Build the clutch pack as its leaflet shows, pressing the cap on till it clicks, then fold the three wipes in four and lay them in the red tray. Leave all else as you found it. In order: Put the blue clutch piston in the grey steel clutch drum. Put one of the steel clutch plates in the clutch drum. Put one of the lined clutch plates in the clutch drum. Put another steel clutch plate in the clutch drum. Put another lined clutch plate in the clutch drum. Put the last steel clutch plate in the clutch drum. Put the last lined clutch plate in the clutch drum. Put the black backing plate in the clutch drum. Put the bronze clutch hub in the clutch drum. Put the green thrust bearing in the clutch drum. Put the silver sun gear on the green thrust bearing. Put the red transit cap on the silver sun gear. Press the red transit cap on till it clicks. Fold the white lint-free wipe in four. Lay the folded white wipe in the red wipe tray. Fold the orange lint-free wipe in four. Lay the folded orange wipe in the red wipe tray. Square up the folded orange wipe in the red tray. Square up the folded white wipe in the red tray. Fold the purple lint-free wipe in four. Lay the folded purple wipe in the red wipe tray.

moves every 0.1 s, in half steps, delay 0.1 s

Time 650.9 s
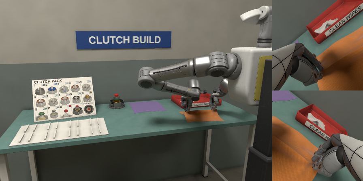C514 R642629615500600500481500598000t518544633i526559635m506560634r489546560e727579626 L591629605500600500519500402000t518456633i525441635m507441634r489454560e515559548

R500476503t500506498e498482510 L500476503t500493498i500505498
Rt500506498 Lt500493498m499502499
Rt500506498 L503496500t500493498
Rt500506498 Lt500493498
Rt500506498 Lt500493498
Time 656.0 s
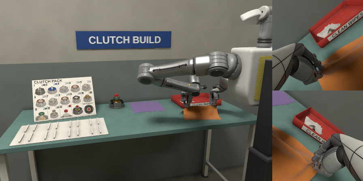C514 R642622618500600500481500598000t518544633i526559635m506559634r489546560e728574628 L591622608500600500519500402000t518454633i526440636m506444633r489454560e515554550

R505466520t500506498 L505466520t500494498e508444534
R507466521t500506498 L505466520t500494498e510428540
R509466521500498500500t500506498 L508466520t500494498e512438536
R511468523t500506498 L512466521t500494498e512464527
R512470524t500506498 L514468523t500494498
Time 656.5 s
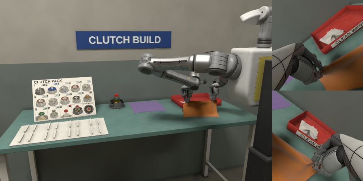C514 R643613625500600500480500598000t518544633i526559635m506559634r489546560e732566631 L593613615500600500520500402000t518454633i526440636m506444633r489454560e517539559

R516472526t500506498 L518472524500498500500t500494498
R522476526t500506498 L521476522t500494498
R525478526501498501500t500506498e537468501 L525478523t500494498
R526482527t500506498e540472498 L526480525501498501500t500494498
R526484527500498500500t500506498 L529482525t500494498
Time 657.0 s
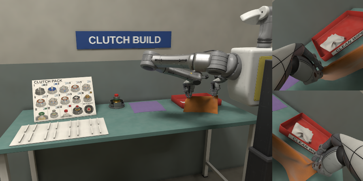C514 R648607632500600500479500598000t518544633i526559635m506559634r489546560e738560631 L597608621500600500521500402000t518454633i526440636m506444633r489454560e520536565

R528484526t500506498 L529484525t500494498
R528486526500498500500t500506498 L526486525500498500500t500494498
R528488526t500506498 L526488525t500494498
R528492529t500506498 L529490525t500494498
R528494529500498500500t500506498 L531492526t500494498e529496536
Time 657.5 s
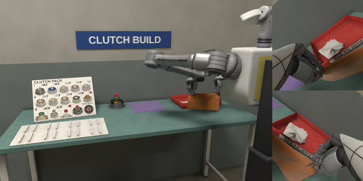C514 R656604640500600500478500598000t518544633i526559635m506559634r489546560e750554629 L605604629500600500522500402000t518454633i526440636m506444633r489454560e528535575

R529494528t500506498 L528494526500498500500t500494498e529494536
R529496528t500506498 L528498526t500494498
R529498528t500506498 L528498526t500494498
R526498527t500506498 L528498526t500494498
R526498527501498501500t500506498 L526498525503498500500t500494498
